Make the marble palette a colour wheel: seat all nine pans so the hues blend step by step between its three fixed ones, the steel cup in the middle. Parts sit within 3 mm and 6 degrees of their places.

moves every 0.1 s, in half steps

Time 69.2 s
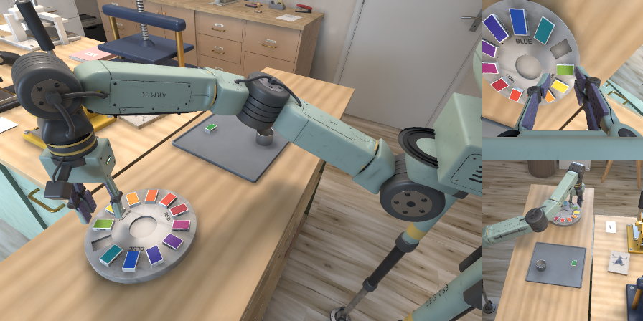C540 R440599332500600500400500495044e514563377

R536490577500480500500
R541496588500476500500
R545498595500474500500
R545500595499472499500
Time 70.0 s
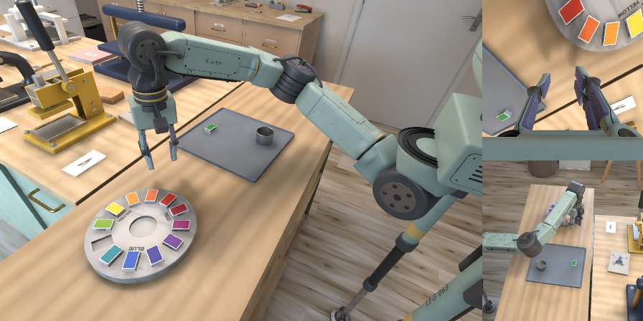C540 R460598373499600500411499455044e536564410

R544502597499470499500e567492552
R545500595500472500500
R545500595501472499500
R545500595501472499500e562498538
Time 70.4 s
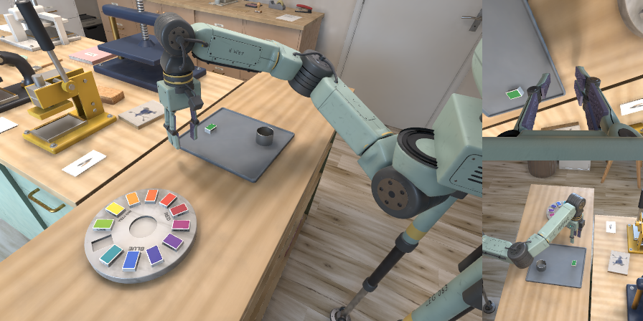C540 R469598392499600500421499439044e550564421

R545500595501470499500e567486532
R542500593500472500500e560494528
R540500587500474500500
R537502578500476500500
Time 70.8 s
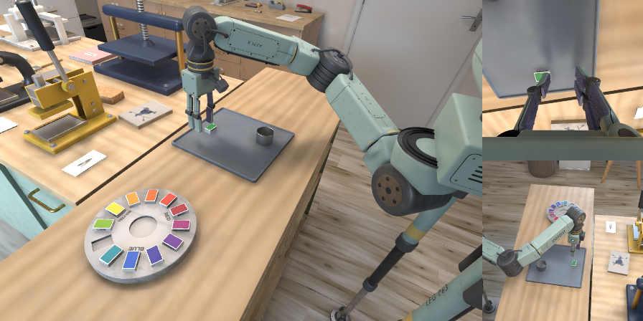C540 R480598414499600499438499422044e564564428

R530502563501480499500
R522502546501486499500
R510502521
hold
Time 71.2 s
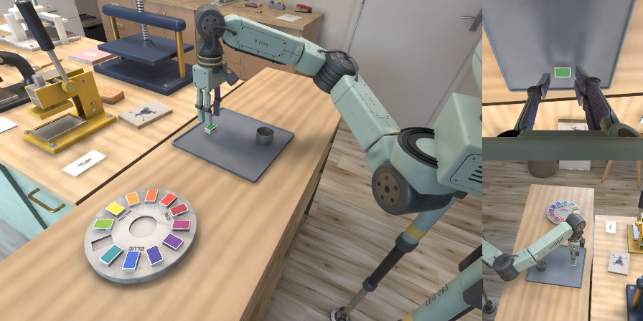C540 R484598422500600500445499417044e569565430

R500500500
hold
R500502500
R499518499e506494500
R497536500e511490500
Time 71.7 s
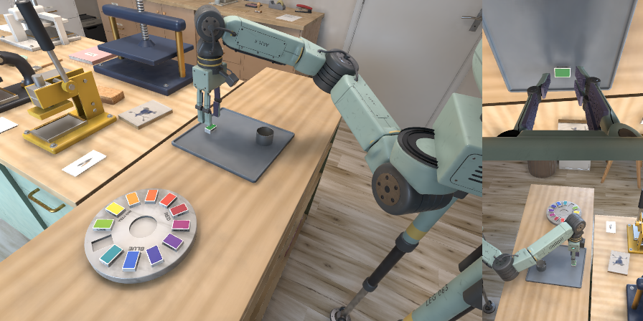C540 R484600422500600500444500417044e570565430

R499536501e510496502
R501528501
R501518501
R500510500
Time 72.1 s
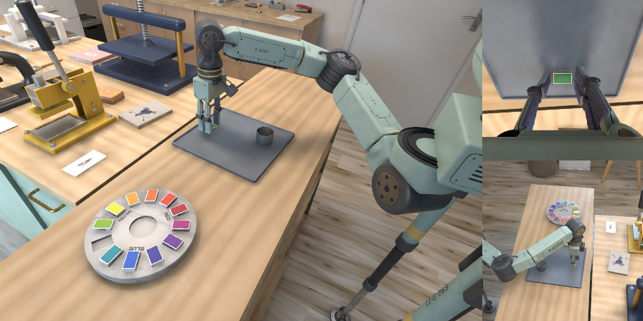C540 R484606422500600500444500417044e571565431

hold
hold
R500500500500500500487
hold
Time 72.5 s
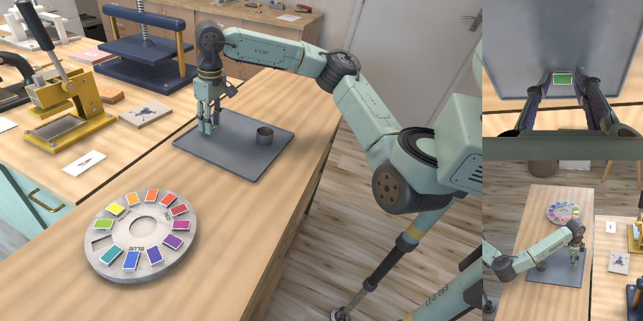C540 R484607422500600500444500417042e571566431

hold
hold
hold
hold
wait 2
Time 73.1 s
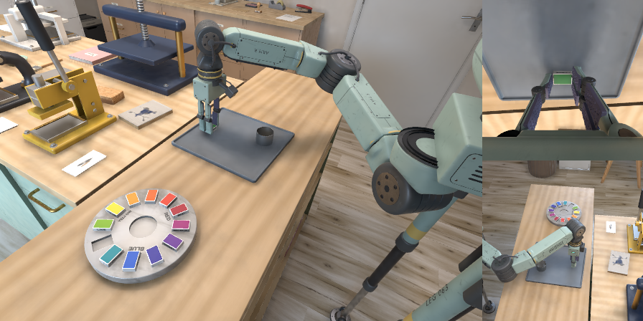C540 R484607422500600500444500417033e571566431

R500478500
R497458497
R492452480500502500500
R484460457501506499500
